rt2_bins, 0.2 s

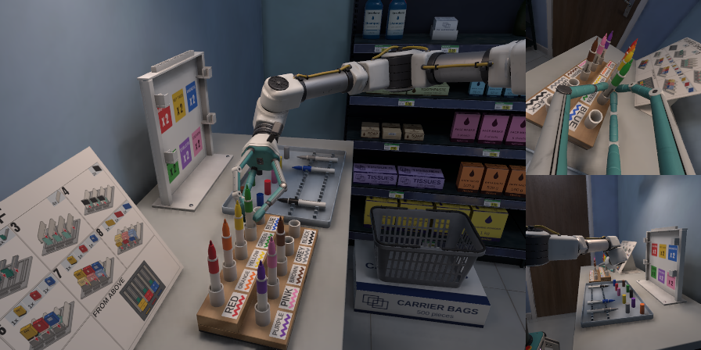R 633 7 89, -5 93 -36, 100 4 -1, 11, tips 0 -18 200, 7 6 198, -7 5 198. Base. Camera 450 578 487, 22 -86 -46, -97 -24 -3

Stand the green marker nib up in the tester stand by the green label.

0 129 122 132 127 129 128 235 128 127 128 130 129 128 126 129 127 128 128 128
